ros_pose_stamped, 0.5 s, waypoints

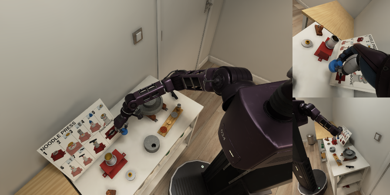R 492 -291 212, 0 0 -100, 88 47 0, 11, tips 12 26 104, 20 49 105, 6 49 105, -8 36 47, -18 36 43. Base. Camera 371 169 1097, -4 -59 -80, -99 15 -7
pose: {position: {x: 0.4921, y: -0.2907, z: 0.2116}, orientation: {x: -0.515, y: -0.857, z: 0.002, w: 0.001}}
gripper: {position: 0.0109}
thumb: {thumb_x: 0.0123, thumb_y: 0.0257, thumb_z: 0.1041}
index: {index_x: 0.0196, index_y: 0.0493, index_z: 0.1052}
middle: {middle_x: 0.0057, middle_y: 0.0490, middle_z: 0.1053}
ring: {ring_x: -0.0085, ring_y: 0.0362, ring_z: 0.0468}
little: {little_x: -0.0184, little_y: 0.0355, little_z: 0.0426}
base: {forward: 0.0000, left: 0.0000, turn_left: 0.000}

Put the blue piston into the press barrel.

pose: {position: {x: 0.4905, y: -0.2912, z: 0.2126}, orientation: {x: -0.515, y: -0.857, z: 0.001, w: 0.000}}
gripper: {position: 0.0000}
thumb: {thumb_x: 0.0137, thumb_y: 0.0391, thumb_z: 0.0997}
index: {index_x: 0.0183, index_y: 0.0421, index_z: 0.1026}
middle: {middle_x: 0.0052, middle_y: 0.0420, middle_z: 0.1023}
ring: {ring_x: -0.0085, ring_y: 0.0363, ring_z: 0.0465}
little: {little_x: -0.0182, little_y: 0.0356, little_z: 0.0427}
base: {forward: 0.0348, left: 0.0275, turn_left: 0.063}
